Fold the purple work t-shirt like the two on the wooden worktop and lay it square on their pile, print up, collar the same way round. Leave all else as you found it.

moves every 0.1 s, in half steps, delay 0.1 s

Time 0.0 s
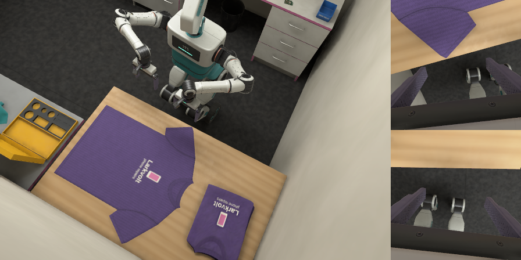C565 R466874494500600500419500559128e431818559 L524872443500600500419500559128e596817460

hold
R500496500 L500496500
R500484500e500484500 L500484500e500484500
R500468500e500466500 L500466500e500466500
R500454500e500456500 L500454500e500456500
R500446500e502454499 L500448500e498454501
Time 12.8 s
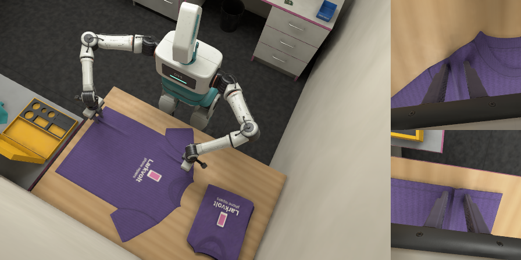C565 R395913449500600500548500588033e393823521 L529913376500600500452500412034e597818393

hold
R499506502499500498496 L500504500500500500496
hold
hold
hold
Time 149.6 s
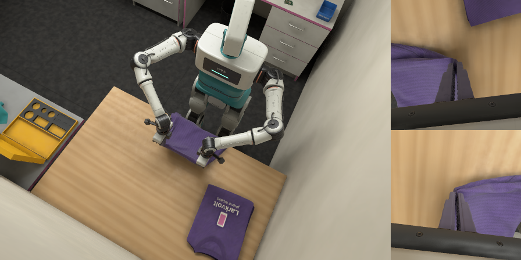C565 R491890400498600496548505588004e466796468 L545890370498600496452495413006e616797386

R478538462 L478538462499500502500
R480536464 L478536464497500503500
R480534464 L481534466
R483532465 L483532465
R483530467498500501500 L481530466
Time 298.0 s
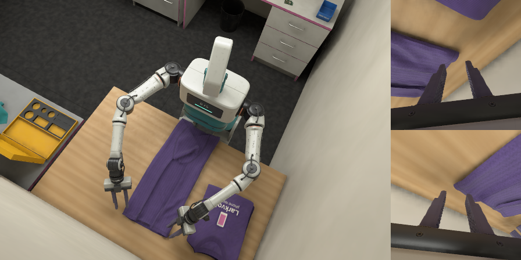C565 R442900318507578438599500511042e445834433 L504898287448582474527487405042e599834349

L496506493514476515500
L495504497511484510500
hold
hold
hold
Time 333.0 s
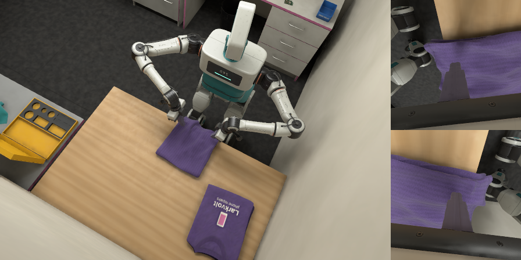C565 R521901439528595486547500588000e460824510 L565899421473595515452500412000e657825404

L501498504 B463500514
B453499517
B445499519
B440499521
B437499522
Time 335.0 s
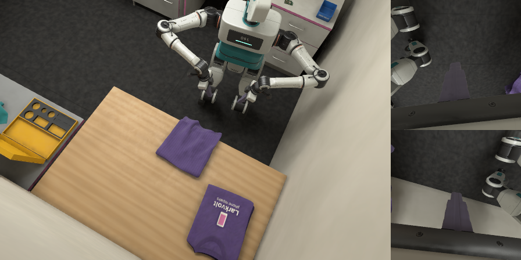C565 R563900490529595490532500595000e490824549 L608899480471595510468500405000e702825477

R484500497497520486500 L454494480510484517500
R480500498496522482500 L448494479510482519500
R482500498496522482500 L454494480510480519500
R484500497496524482500 L456494482512480521500
R482500498496524482500 L458494484514482521500
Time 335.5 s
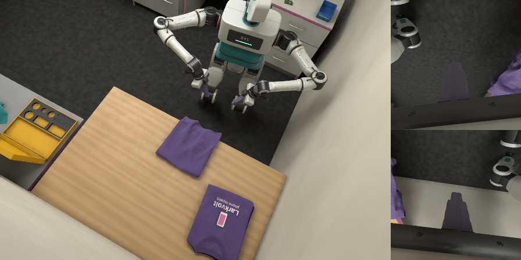C565 R558900490539590481549497587000e485828559 L597897475455589512482504402000e701829476

R482500498498524482500 L458494482514480521500
R482500498498524480500 L460494484512480521500
R482500498496524480500 L462496483514480521500
R480500496496524482500 L462496483514480521500
R482500496496524482500 L462496483514480521500
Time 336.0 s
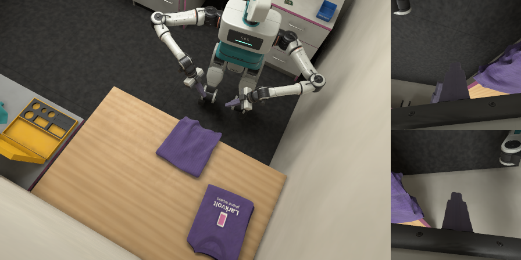C565 R553900489549581468566489574000e481832572 L586896470437576513499516401000e701835477

R482500498496524480500 L464496485516480521500
R482500498498524480500 L467496487516480521500
R482500498498524480500 L467496487516480523500
R482502496496526480500 L468496485516480523500
R482502498496526480500 L471496487516480521500
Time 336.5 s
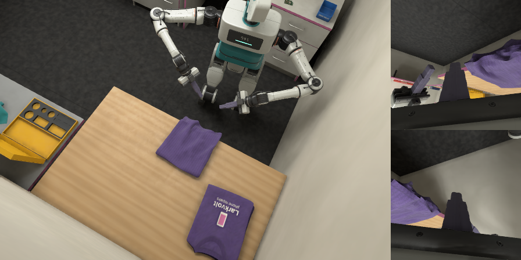C565 R547900488554569452580476555000e479836586 L575895466419558510514534407000e702844477

R482500498498524478500 L473496486518480520500e498518502
R484500495498524478500 L475498486518480520500e500522504
R484502495496526478500 L475500488518480520500
R484502497496526478500 L477500490518480520500
R482502498498524478500 L479500490518478520500
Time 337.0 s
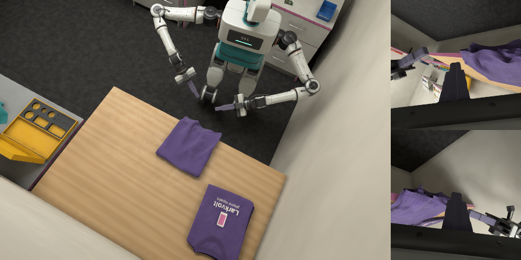C565 R543901487554558439584462538000e480838593 L569894463410542503521551417000e701849478

R484502495498524478500 L481500488520478520500
R485500493496524478500 L483500490520480518500
R486500495496524478500 L485502489518480518500
R486502497496520482500 L489504493516482517500
R490502497497516486500 L493502495513484513500
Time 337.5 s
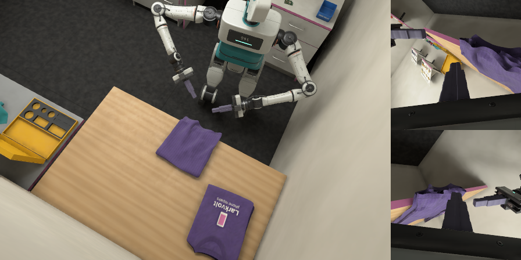C565 R538901486548544425581444519000e481840600 L564895460404525489526570434000e700858480

R492502497499516486500 L493502495511486511500
R494502497499514486500 L493502495509488509500
R494502497497510488500 L498504496509490507500
R494502499497510490500 L498502496509492507500
R496500496499510490500 L498504498509492507500
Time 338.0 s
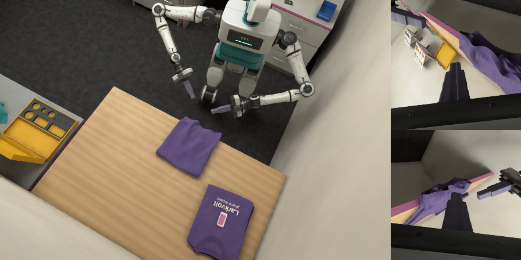C565 R536902485544538418576436511000e482845604 L562896458404518481526578444000e698860480

R496500496499510490500 L500502496509490509500
R491502495497514486500 L500504496511488511500
R492504497496518482500 L499506494513484511500
R490504497499516486500 L502506496511484511500
R492502497499508492500 L502504498507492505500e496506502
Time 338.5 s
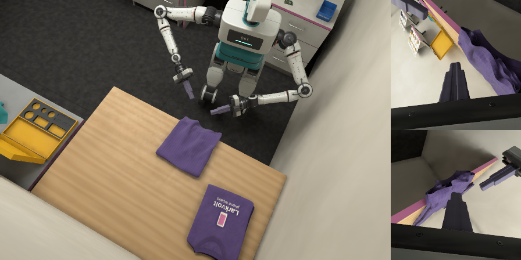C565 R535902484538532413568427503000e485853609 L562896457405512471525585454000e698864482

hold
L500500498500500500500
hold
hold
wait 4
R498500500500506496540 L502502498504496504540
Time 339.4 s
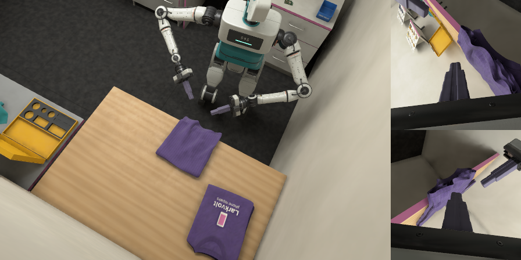C565 R534902484537531412567426502000e486856610 L562897457405511470524587456000e697865482

R494502497497514486540e515526513 L504506496511486509540
R491506495496520480540 L508512495515478515540
R487504491493526472540 L512514495518476516540
R487504489493528470540 L516514495517476514540
R489508491496526474540 L518514494517474514540
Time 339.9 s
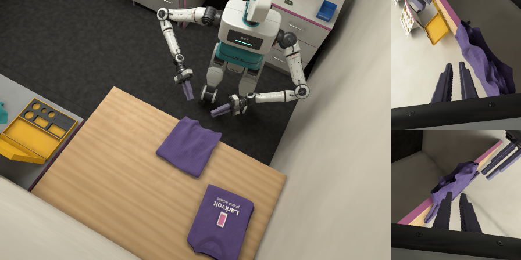C565 R532903483529524407557418496027e491864614 L564899456410506458521593469025e696871485

R493508491496524476538 L520518494515474515540e490532517
R495510490496522478500 L524520494515474513500
R495510490496522478500 L523520492513474513500
R495510488496522478500 L515520489513472513500
R497512486496520478500 L511520487511472511500
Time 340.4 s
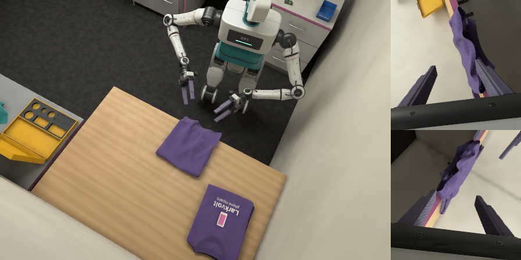C565 R530906480510515402533406489084e503881616 L570905454423503436513599489084e693882491

R501514486494520478500 L511522487509472509500
R505516486492522481500 L513522485507472509500
R507518483492522481500 L513520487507470509500
R506518481492522483500 L513520487505470508500
R508520481491522485500 L513522487503472506500e458526522
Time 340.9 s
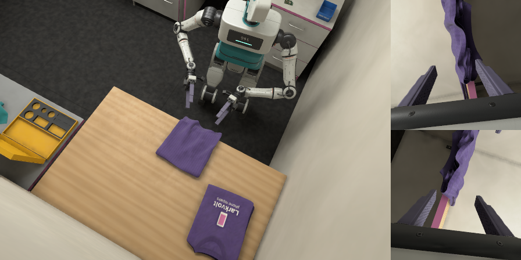C565 R531910475492509401511401491084e523898615 L573910450444502417505600500084e683892499

R510520481489522485500 L515520489503472506500e456524522
R512524481487522489500e633544478 L515518491501470506500e452524526
R513520485489518493500e594526477 L511516493498476504500
Re539510486 L504508496
R502500498498502500500
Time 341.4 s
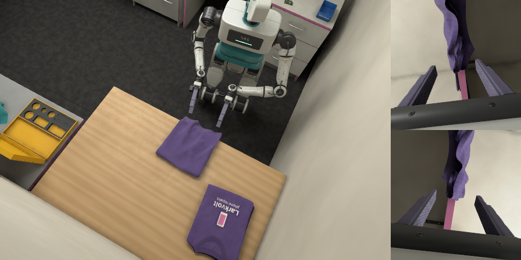C565 R534915471474500403500400500084e549907611 L577915447465500406500600500084e673897504

hold
L500500500
hold
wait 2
L500500502500498500500
hold
